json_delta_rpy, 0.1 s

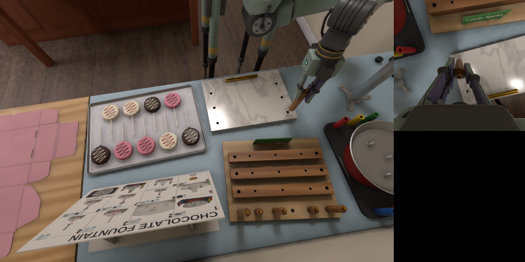R 556 70 147, 20 -6 -98, -26 -97 0, 21. Base. Camera 864 -314 694, -40 3 -92, 15 99 -4

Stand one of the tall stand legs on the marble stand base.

{"arm": {"position": {"x": -1.1, "y": -0.2, "z": -4.7}, "rotation": {"roll": 0.0, "pitch": -0.2, "yaw": 0.0}, "grip": 0.00}}
